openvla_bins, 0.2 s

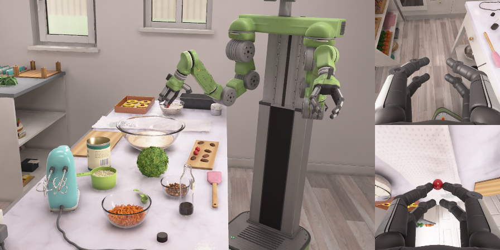R -111 -112 1914, -48 76 44, -41 26 -88, 16, tips 18 -15 146, 18 17 147, -18 11 145, -18 -11 145. L 495 -45 1396, -16 88 -45, -98 -9 18, 31, tips 18 24 147, 18 -23 147, -18 -24 147, -18 23 147. Base. Camera 1519, 3 -95 -30

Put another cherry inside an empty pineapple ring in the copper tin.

104 119 166 128 155 136 2 128 128 128 128 128 128 128 128 128 128 128 128 128 128 128 128 128 128 62 128 128 128 128 128 128 128 128 128 128 128 128 128 128 128
